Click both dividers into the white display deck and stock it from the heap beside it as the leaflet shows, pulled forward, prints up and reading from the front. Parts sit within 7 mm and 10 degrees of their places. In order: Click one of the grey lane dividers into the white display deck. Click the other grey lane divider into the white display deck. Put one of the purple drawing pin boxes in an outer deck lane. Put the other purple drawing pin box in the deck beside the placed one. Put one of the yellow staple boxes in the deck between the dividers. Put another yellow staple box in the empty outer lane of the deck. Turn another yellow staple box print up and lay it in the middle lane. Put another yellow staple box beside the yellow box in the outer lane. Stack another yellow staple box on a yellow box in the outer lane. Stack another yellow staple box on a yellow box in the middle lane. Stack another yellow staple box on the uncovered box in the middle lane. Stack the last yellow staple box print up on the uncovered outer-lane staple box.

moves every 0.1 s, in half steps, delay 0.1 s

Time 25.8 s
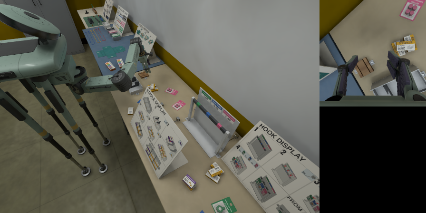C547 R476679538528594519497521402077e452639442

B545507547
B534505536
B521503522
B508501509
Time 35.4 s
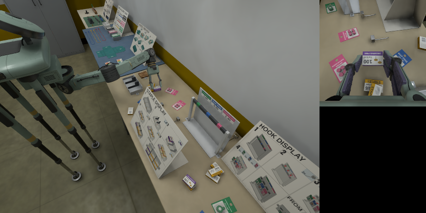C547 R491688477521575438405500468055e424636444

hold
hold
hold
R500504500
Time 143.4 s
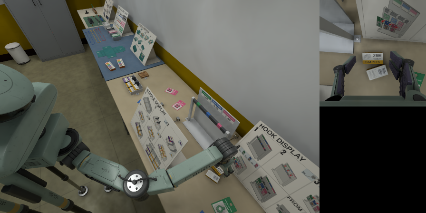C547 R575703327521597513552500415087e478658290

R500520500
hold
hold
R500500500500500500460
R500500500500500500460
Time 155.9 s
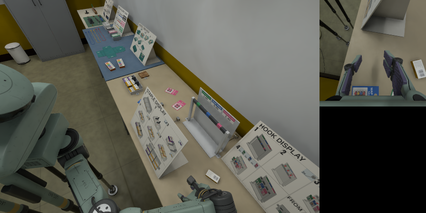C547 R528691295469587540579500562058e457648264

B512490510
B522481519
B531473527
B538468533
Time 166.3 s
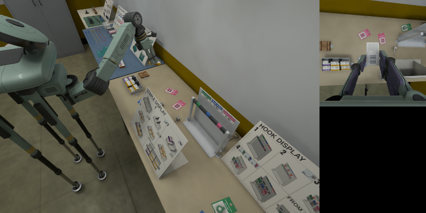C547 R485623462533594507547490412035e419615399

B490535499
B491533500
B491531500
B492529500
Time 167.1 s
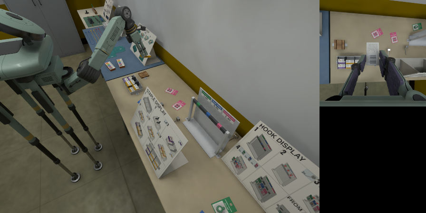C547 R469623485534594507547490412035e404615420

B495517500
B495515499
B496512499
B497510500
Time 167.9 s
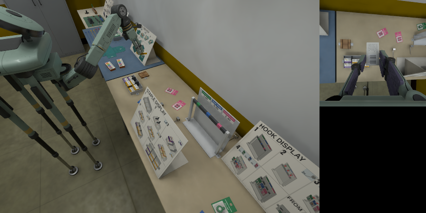C547 R463623493534594507547490412035e399615427

hold
R503520507512512508500
R507540514522524517500
R514562519533536527500
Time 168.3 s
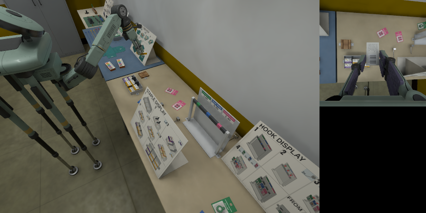C547 R464625494530595510542497409035e400618427

R514570522537542532500
R515574524538544537500
R514574526536544540500
R514574526532544543500
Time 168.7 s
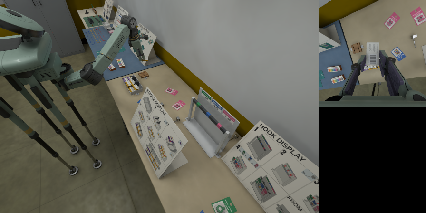C547 R467640498512595528510527404035e406630425

R515572524529544543500
R513572523528542548500
R513572523527540549500
R515570524523538552500
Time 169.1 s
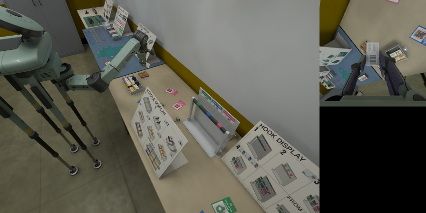C547 R470656504492588547468542415035e411643424

R513568523519536554500
R514568522518534555500
R514568522517532557500
R513570523516528559500
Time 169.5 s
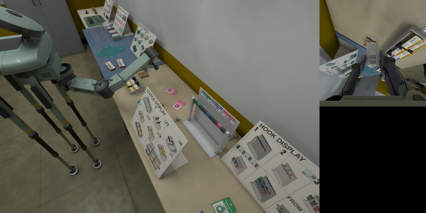C547 R472669508476575561435534432035e415653426

R513570523515526558500
R512574518510520550500
R508574513506514538500
R504570508504508522500
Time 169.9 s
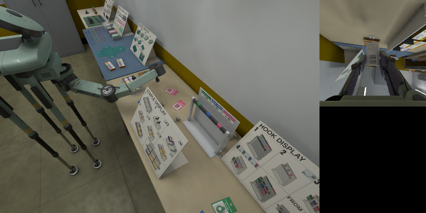C547 R475684513461555574415508448035e418667431

R503562502502504508500
R501548498
R498534499
R500516500
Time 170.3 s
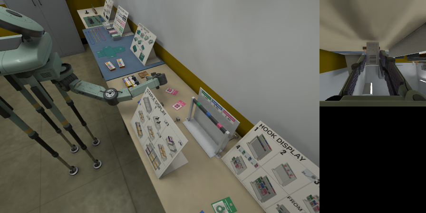C547 R476698514458550576412500452035e418676433

R500506500500500500523
hold
hold
hold
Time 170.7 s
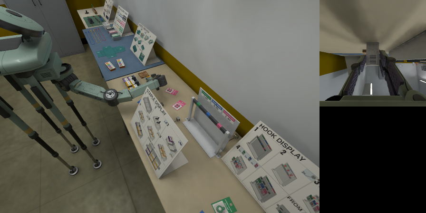C547 R476700514458550576412500452042e418677433

hold
hold
hold
hold
R498496503481500489500
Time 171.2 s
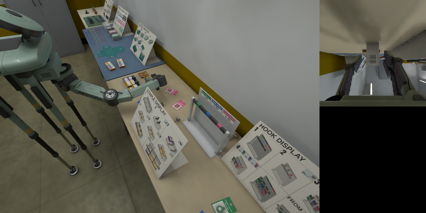C547 R476700514458550576412500452058e418677433

R497494505463500480500
R494492508447500472500
R496494509442500468500
R495494511438500466500
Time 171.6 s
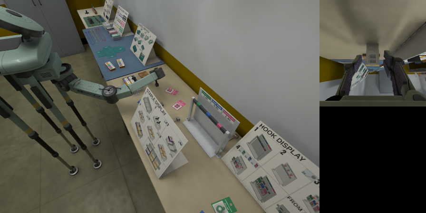C547 R475699515468575558412500452058e418662433

R493494510436500467500e503410535
R495496511436500467500
R495500511437500468500
R494504513437500465500
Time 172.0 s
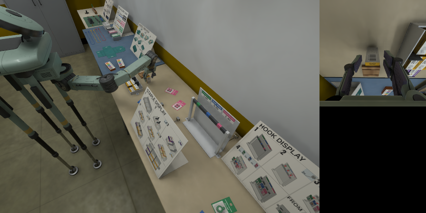C547 R474698517490598517412500452058e419643442

R492506512438500466500
R492508512437500468500
R495510511437500468500
R495512511437500468500
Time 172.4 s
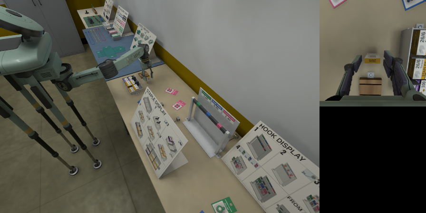C547 R472699520515595473412500452058e418633461

R495516511437500468500
R493518510436500467500
R493518510438498466500
R493516510445498471500
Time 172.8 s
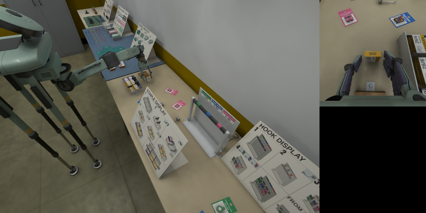C547 R471702522536567435412500452058e417635484

R496514507457500478500
R497510505476500486500
R499504502492500494500
hold
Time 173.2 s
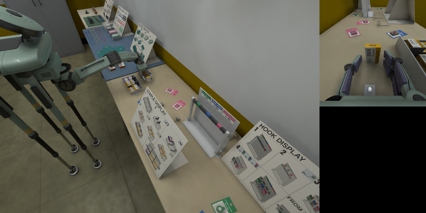C547 R471705523544543421413500451058e416640494

hold
hold
hold
R500502500
R500504500
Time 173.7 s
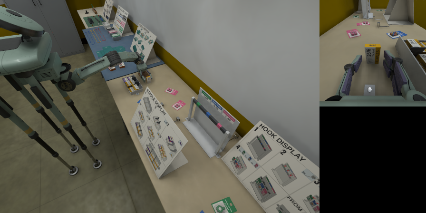C547 R470705523544542421413500451058e416641494

hold
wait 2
R500500500500500500460
R500500500500500500460
R500500500500500500460
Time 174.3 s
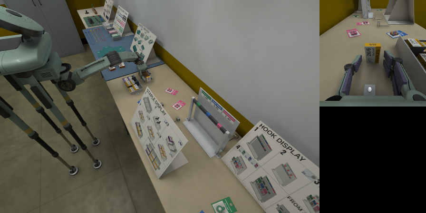C547 R470705523544542421413500451056e416641494

R500500500500500500460
R500500500500500500460
R500500500500500500462
hold
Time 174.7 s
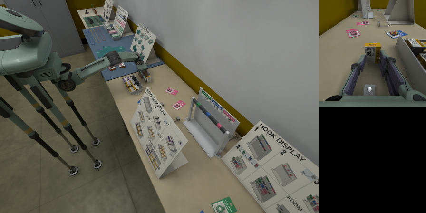C547 R470705523544542421413500451035e416641494

hold
hold
hold
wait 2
R500480500
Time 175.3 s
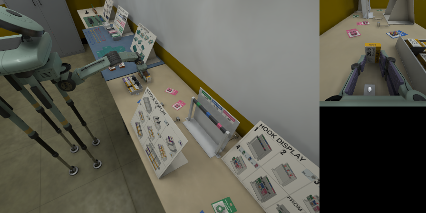C547 R470705523544542421413500451035e416641494

R500456500
R498428499502500501500
R494416494508500503500
R485428483526498508500
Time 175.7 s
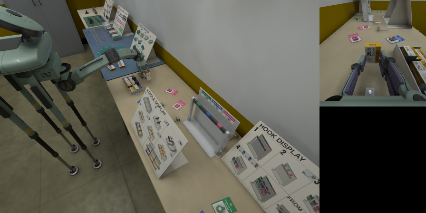C547 R470692523544545422413500451035e414632491

R472452470546494514500
R464478460557494519500e493450356
R460494459560494521500e501494332
R460500459565492522500e502530319
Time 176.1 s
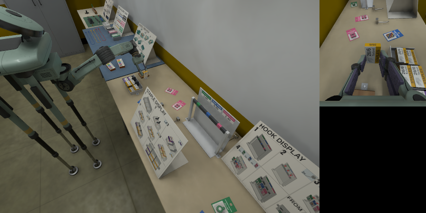C547 R463686515540575448415509448035e413622463

R459502456565492522500e495560319
R456504454564494523500e481574329
R452506449564494526500e464580334
R449508447562494529500e446580346
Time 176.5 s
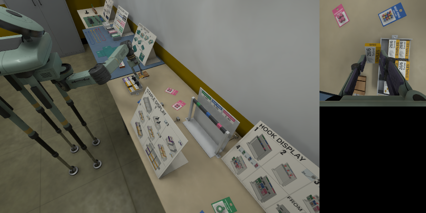C547 R454686506528596490416519450035e410635426

R447512446559494530500e434588360
R444516444558494532500e425602374
R444518444556492532500
R453516452546494528500
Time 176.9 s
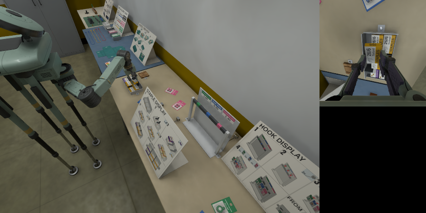C547 R442689494506595531414520454035e395655399

R467512466534496520500
R481508482518498512500
R493504493507498504500
hold
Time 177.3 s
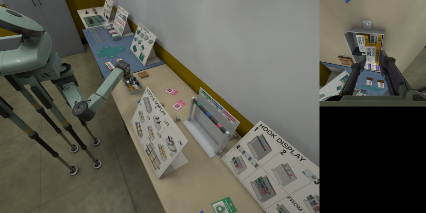C547 R438690489496589546413519456035e389666393

hold
R501514498498498503500
R502526494496498507500
R501534496
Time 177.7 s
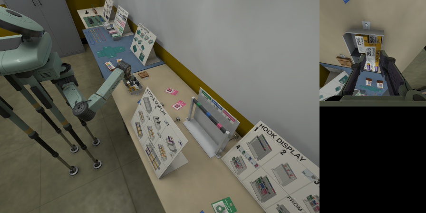C547 R438693488494589544413516454035e389667393

R501532498
R500528500500500500500
R500522500
hold
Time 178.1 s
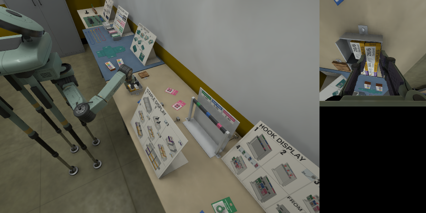C547 R438699488493590544413516454035e389670393

R500504500500500500510
R500500500500500500505
hold
hold
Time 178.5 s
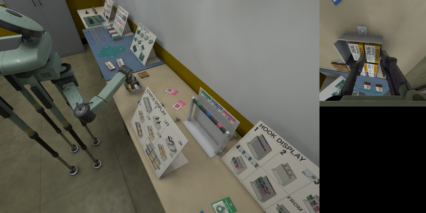C547 R438699488493590544413516454040e389670393

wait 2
R500480500
R497458501498498499540
R494434506496492492540
R489422512494484484540e516452513
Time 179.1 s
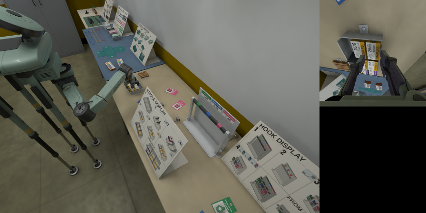C547 R438693488493590543413516453043e390665394

R481428521486472474540e516446516
R474440528478462464540e519438522
R471448533474456459540e520436528
R471450533473454461540e519434532
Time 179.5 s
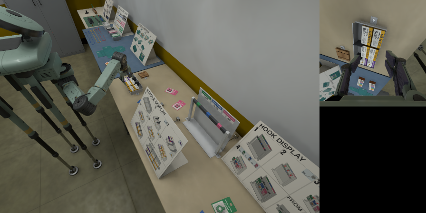C547 R434680492503594534427525436072e392655397

R469452532471454464540e521434538
R469452532469454467500
R474458528472460474500
R480466523477470480500
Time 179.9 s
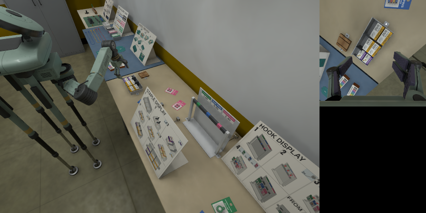C547 R427669500522596516465523409111e397638407

R489480512488484489500
R498494503495494497500
R500500500
hold
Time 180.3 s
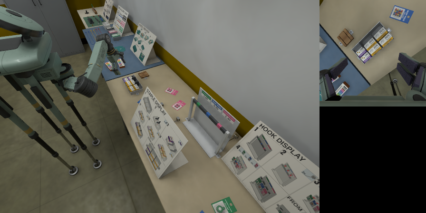C547 R425665502528595511477518404120e398634410

hold
hold
hold
hold
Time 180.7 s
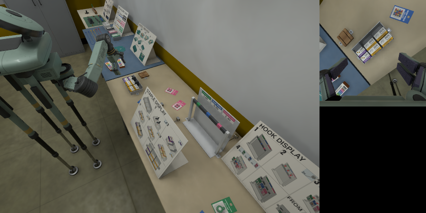C547 R425665502528595511476518404120e398634410

hold
hold
hold
hold
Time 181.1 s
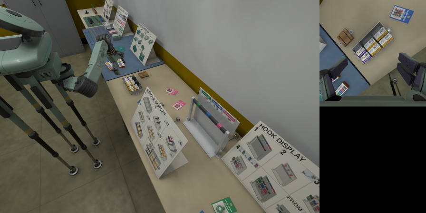C547 R425665502528595511476518404120e398634410

done
